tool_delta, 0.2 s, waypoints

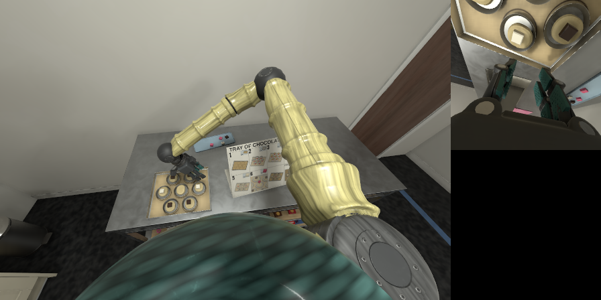R -140 699 426, 44 89 12, -26 0 97, 46. Base. Head -20 50. Camera 1623, 0 77 64, 100 0 0

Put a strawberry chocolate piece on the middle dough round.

R476556505490509478500 B500500500 E501500
